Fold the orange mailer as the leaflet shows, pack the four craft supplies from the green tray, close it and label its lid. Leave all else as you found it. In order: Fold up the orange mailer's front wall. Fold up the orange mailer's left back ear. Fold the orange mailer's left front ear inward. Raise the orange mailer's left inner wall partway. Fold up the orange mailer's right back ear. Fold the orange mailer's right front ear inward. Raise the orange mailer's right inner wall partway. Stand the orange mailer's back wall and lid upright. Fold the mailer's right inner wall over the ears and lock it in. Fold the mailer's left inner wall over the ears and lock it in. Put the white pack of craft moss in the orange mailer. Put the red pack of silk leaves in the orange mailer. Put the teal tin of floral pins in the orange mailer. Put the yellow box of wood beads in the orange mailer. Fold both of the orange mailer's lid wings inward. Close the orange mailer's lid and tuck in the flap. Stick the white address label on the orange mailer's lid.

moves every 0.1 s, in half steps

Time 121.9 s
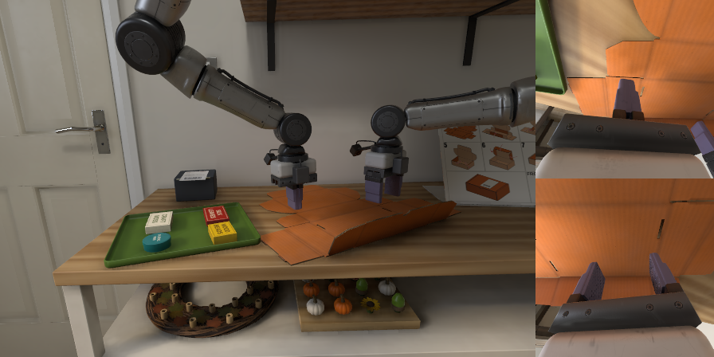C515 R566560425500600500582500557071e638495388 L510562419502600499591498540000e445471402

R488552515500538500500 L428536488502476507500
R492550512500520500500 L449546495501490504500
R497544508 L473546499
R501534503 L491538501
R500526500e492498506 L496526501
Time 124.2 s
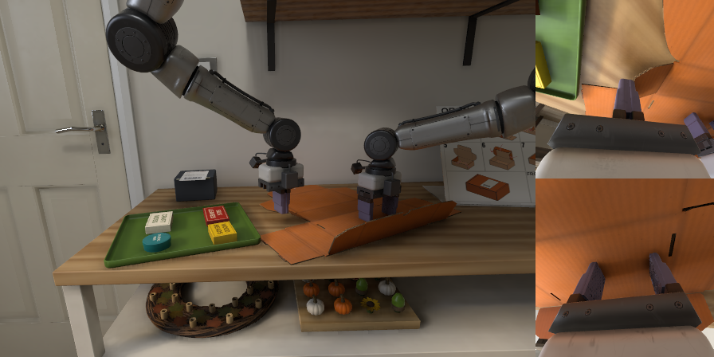C515 R565572427500600500589500546070e630496387 L505563420498600499588502547000e442470400

L554468527
L562480530
L562494530
L551500529
L550510528e548514527
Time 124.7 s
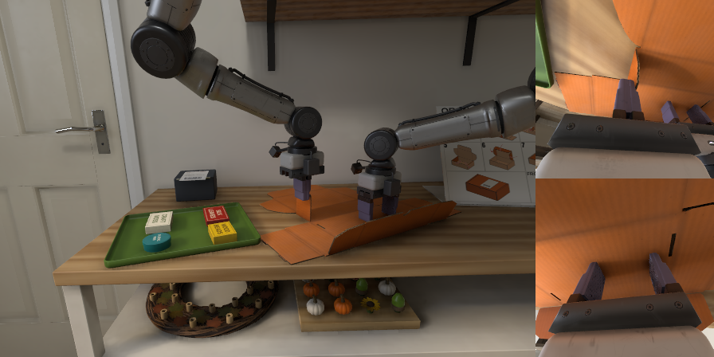C515 R565572427500600500589500546070e630496387 L519559427500600500588500547000e450472406

L543524523
L536536519
L527540514
L518538510
L511532506
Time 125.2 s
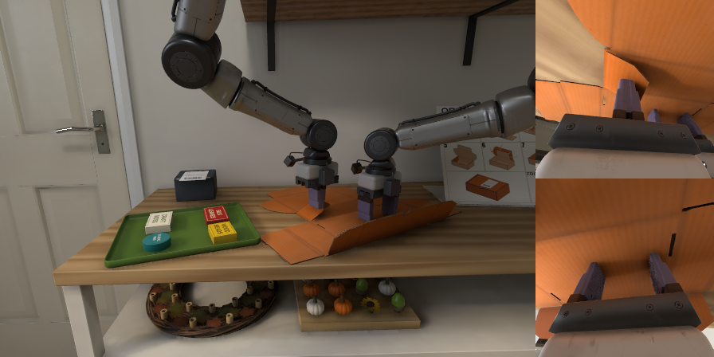C515 R565572427500600500589500546070e629496387 L528567432500600500588500547000e462477409

L505524504
L502514501
hold
hold
hold
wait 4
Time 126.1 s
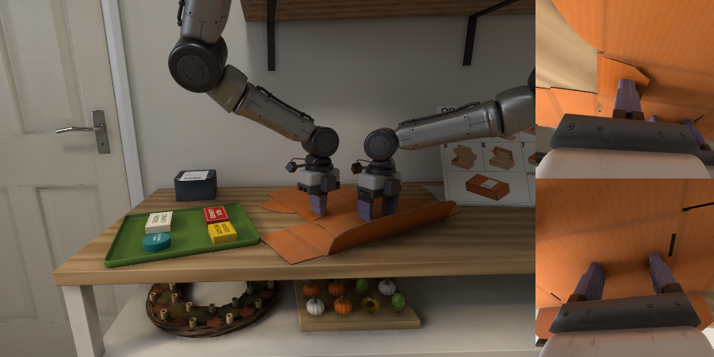C515 R565572427500600500589500546070e630496387 L528570432500600500588500547000e464479409

L494484498
L487466495
L475452491
L463450485e449470499
L453460477
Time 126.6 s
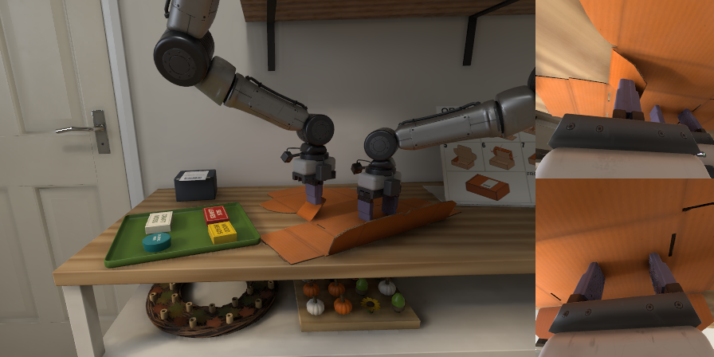C515 R565572427500600500589500546070e629496387 L524562430500600500588500547000e456475408

L448472473
L461484467501502498500
L477488462
L491490442502500494500
L497488425503498492500e468500463
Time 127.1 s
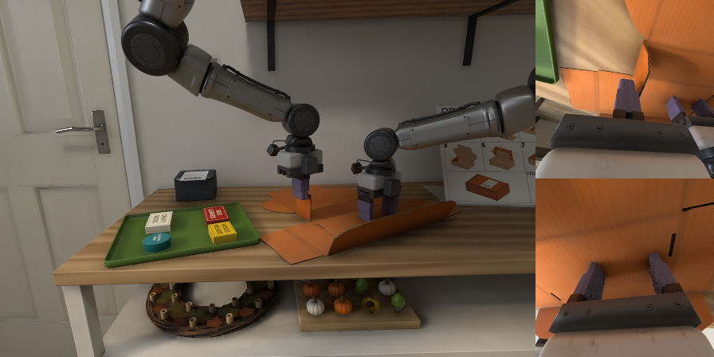C515 R565572427500600500589500546070e629496387 L516556421502600501589498546000e445471402

L512490407503500491500e478510459
L530490402505500491500e492520457
L538490399505500491500e501528454
L541490402505500491500e506530451
L543494401505500491500e513534450
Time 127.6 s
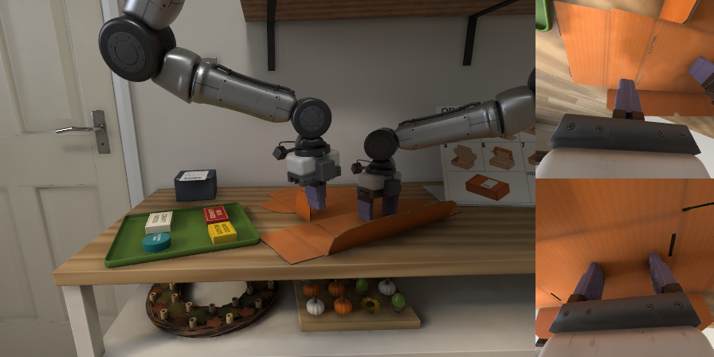C515 R565572427500600500589500546070e630496387 L523554395510599505588488546000e443476390

L545498401505500491500e520536450
L546504404505500491500e525538447
L544516410503500491500e527538446
L533546435503500491500e526532456
L516576465505500491500e526524469
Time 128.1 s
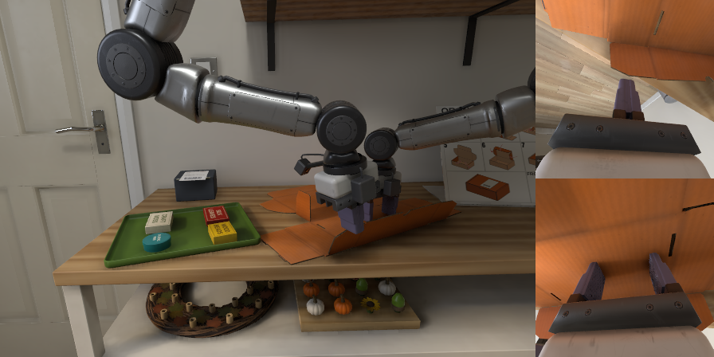C515 R565572427500600500589500546070e630497387 L534558372518598509587479546000e449485377

L503580491505500491500e521516482
L495564502
L483530517501500496500
L472498531
L465480545
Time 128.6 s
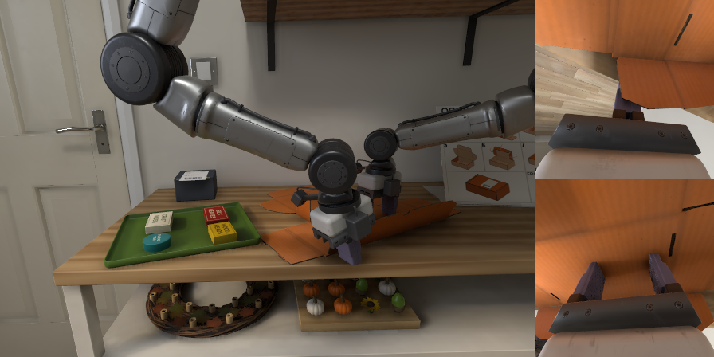C515 R565572427500600500589500546070e630496387 L532570374523597512585474545000e450486376

L469476559
L484474571e483476547
L503474575e498482554
L524480572e516494550
L538486562e530502542
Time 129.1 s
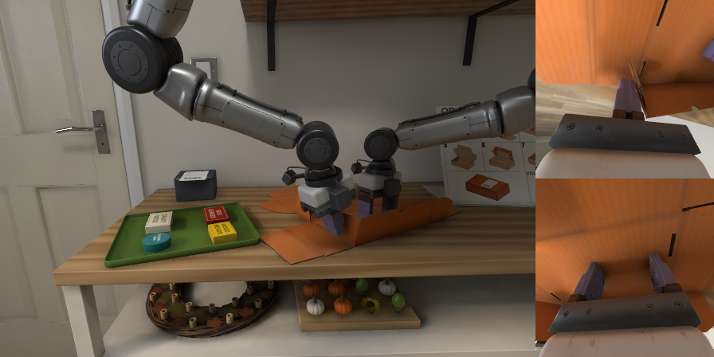C515 R565572427500600500589500546070e630496387 L531564391523597512585474545000e447481387

L545492547e537510534
L544496532e538512526
L544502520
L545506510
L541510497
